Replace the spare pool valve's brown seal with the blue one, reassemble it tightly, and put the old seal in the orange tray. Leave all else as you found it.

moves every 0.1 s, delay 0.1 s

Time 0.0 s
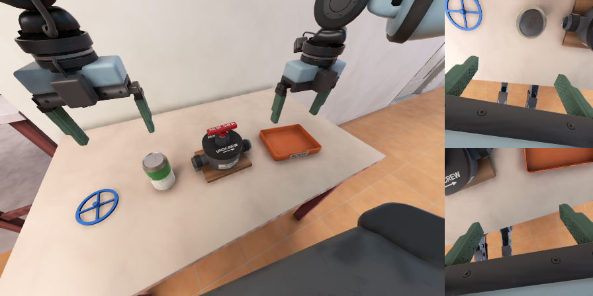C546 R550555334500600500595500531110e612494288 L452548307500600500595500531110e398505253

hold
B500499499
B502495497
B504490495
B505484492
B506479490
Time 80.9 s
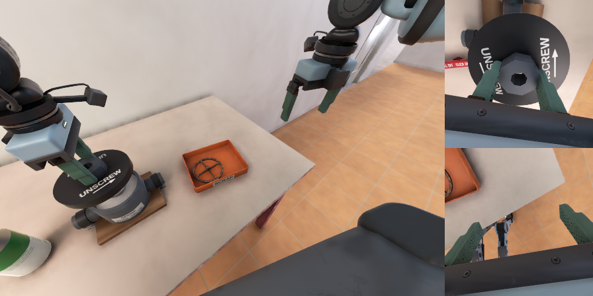C546 R557555336500600500595500531110e616496287 L432567300501600499550499414048e382514240

L497516505501494501500
L501509500500497500500
hold
hold
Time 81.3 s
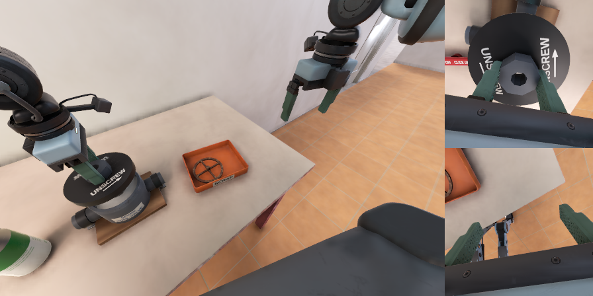C546 R557555336500600500595500531110e616496287 L430573302500600500558500418048e382517242

hold
L500503500
L500508500
L500510500
L500510500
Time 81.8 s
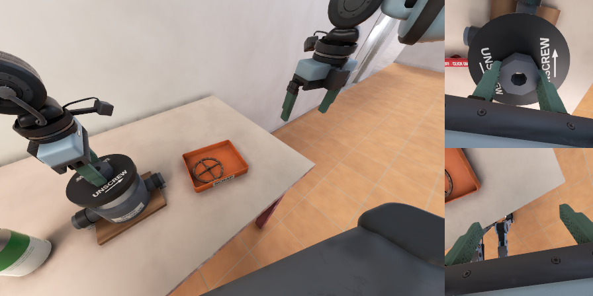C546 R557555336500600500595500531110e616496287 L430575302500600500558500418048e382518242

L500508500
L500507500
L500504500
hold
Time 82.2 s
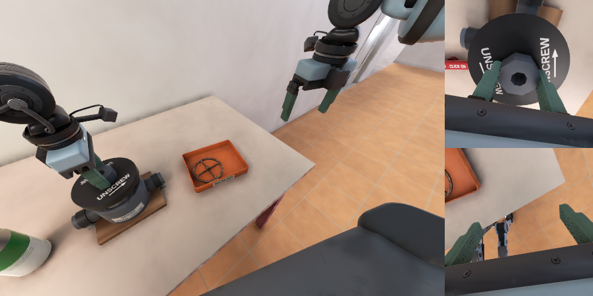C546 R557555336500600500595500531110e616496287 L430579303500600500558500418048e381520242

hold
L500503500
L500507500
L500510499
L500510499
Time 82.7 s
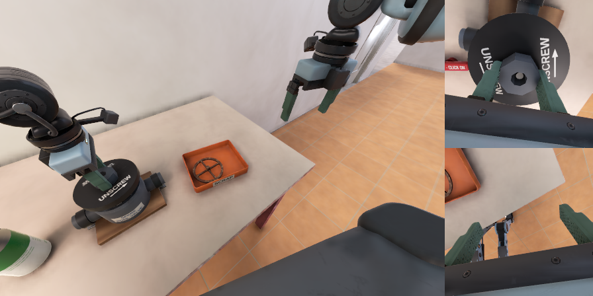C546 R557555336500600500595500531110e616496287 L430581303500600500558500418048e381521242

L500509500
L500507501500501500500
L500504500500507500500
L500502500500515500500
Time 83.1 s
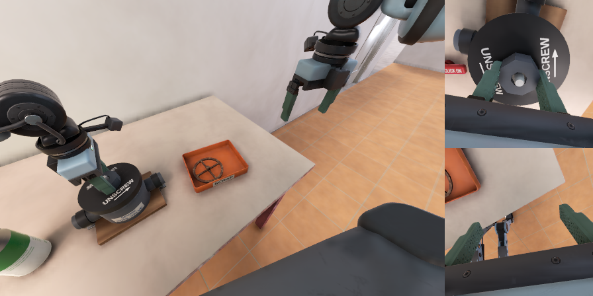C546 R557555336500600500595500531110e616496287 L430584302500600500557500418048e381522243

L500502500500526500500e500500500
L500502500500537500500
L500502501500546500500
L500502500500550500500
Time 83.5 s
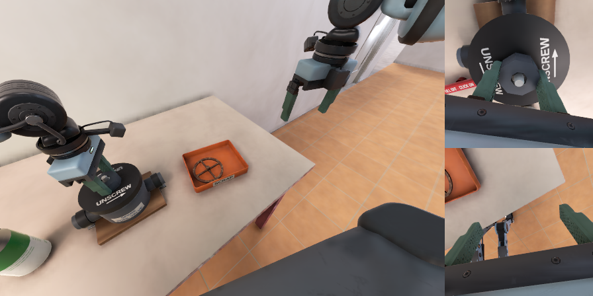C546 R557555336500600500595500531110e616496287 L430584302500600500514500401048e381524243

L500502500500552499500e499504500
L500502500500552499500
L500502500500552499500
L500502500500553499500
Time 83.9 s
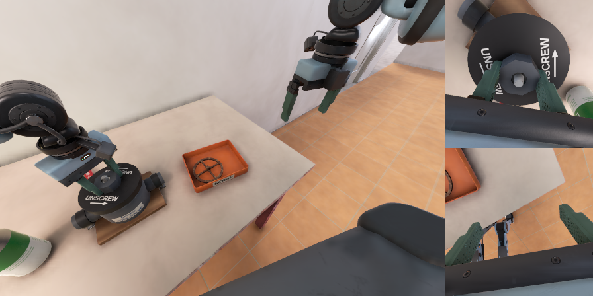C546 R557555336500600500595500531110e616496287 L430585302499600500449500414048e380525243

L500502500500553499500e498505499
L500502500500553499500
L500502500500553499500
L500502500500552499500e499502499
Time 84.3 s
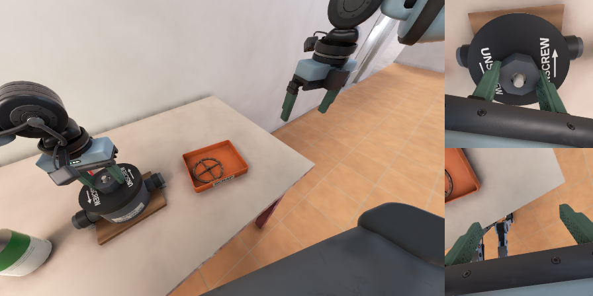C546 R557555337500600500595500531110e616496287 L430585303499600500403499478048e380527244

L500502500500552499500
L500502500500552499500
L499502500500552499500
L499502500499553499500
